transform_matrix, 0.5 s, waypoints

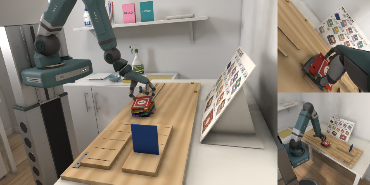R 475 142 74, 5 -4 -100, 93 36 3, 43, tips 15 8 117, 15 88 116, 6 44 65. Base. Camera 992 -650 414, -53 79 -31, 84 53 -9
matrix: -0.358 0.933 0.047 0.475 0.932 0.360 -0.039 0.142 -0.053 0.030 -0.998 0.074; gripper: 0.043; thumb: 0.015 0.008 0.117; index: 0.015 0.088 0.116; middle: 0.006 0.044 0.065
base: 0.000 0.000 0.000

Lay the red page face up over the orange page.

matrix: -0.297 0.954 0.027 0.477 0.955 0.297 0.009 0.147 0.001 0.028 -1.000 0.074; gripper: 0.028; thumb: 0.013 0.014 0.116; index: 0.016 0.078 0.116; middle: 0.006 0.045 0.064
